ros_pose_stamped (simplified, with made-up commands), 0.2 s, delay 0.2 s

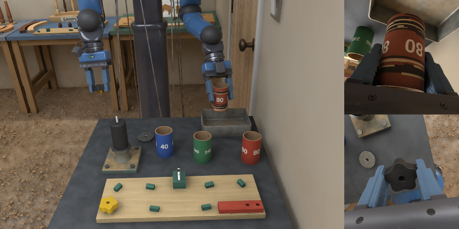R 460 -115 196, 24 7 -97, -12 -99 -10, 44. L 435 299 139, 56 13 -82, -24 97 -1, 59. Base. Camera 1460 193 640, -87 -6 -48, -4 100 -4
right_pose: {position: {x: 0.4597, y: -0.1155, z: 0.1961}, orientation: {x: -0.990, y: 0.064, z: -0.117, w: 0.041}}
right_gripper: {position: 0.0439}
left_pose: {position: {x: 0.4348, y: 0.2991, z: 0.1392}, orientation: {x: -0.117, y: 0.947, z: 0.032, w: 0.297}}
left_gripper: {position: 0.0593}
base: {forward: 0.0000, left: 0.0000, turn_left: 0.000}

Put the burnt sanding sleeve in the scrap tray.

right_pose: {position: {x: 0.4601, y: -0.1157, z: 0.1962}, orientation: {x: -0.990, y: 0.064, z: -0.117, w: 0.040}}
right_gripper: {position: 0.0319}
left_pose: {position: {x: 0.4229, y: 0.3203, z: 0.1219}, orientation: {x: -0.139, y: 0.943, z: 0.041, w: 0.299}}
left_gripper: {position: 0.0444}
base: {forward: 0.0000, left: 0.0001, turn_left: 0.000}
